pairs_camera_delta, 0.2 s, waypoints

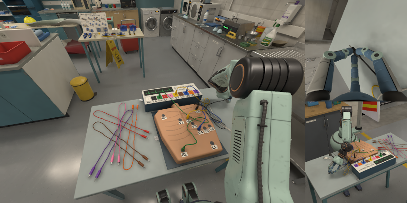R 512 -20 771, 66 37 65, -70 62 35, 10, tips 0 -18 146, 11 1 146, -10 0 145. Base. Head -13 46. Camera 587, 0 -70 -72

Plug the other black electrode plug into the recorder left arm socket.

position x=-22 y=-18 z=-24 rotation rx=-1.5 ry=-2.2 rz=+6.3 grip=-10 thumb thumb_x=+0 thumb_y=+0 thumb_z=+1 index index_x=-16 index_y=-2 index_z=-8 middle middle_x=+16 middle_y=-1 middle_z=-8 | base forward=+0 left=+0 turn_left=+0.0 | head pan=+0.1 tilt=+0.0
